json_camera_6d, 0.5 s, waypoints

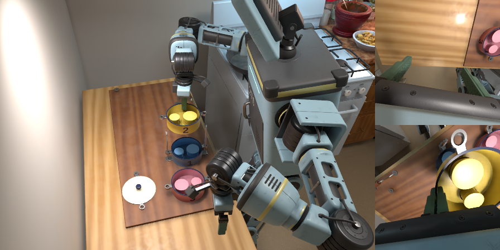R -13 -77 1317, -1 73 69, -6 69 -72, 2. L 91 252 941, 1 73 69, -5 -69 72, 110. Base. Camera 1097, 0 -72 -69
{"right": {"position": [-0.013, -0.077, 1.317], "rotation": [0.998, 0.043, -0.036, -0.055, 0.687, -0.724], "gripper": 0.002}, "left": {"position": [0.091, 0.252, 0.941], "rotation": [-0.998, 0.042, -0.036, -0.055, -0.687, 0.725], "gripper": 0.110}, "base": [0.000, 0.000, 0.000]}

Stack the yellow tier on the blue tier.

{"right": {"position": [0.000, -0.057, 1.316], "rotation": [1.000, -0.012, 0.021, 0.023, 0.682, -0.731], "gripper": 0.000}, "left": {"position": [0.091, 0.251, 0.941], "rotation": [-0.998, 0.041, -0.036, -0.055, -0.687, 0.725], "gripper": 0.110}, "base": [0.000, 0.000, 0.000]}
